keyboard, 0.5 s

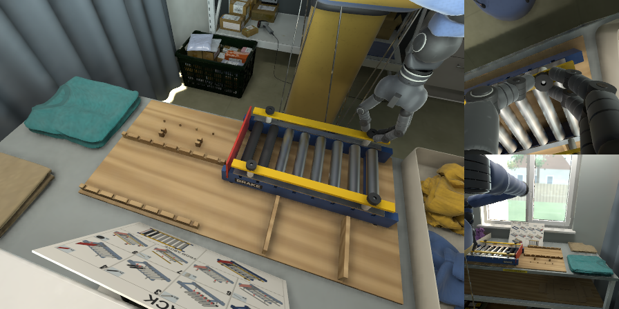R 419 517 467, 0 100 0, 73 0 -68, 19, tips 0 -21 177, 15 20 178, -15 21 178. Base. Camera 653, 0 81 59, 100 0 0

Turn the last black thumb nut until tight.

> e19 z10 thumb 0 -9 1 index 0 7 0 middle 0 10 1
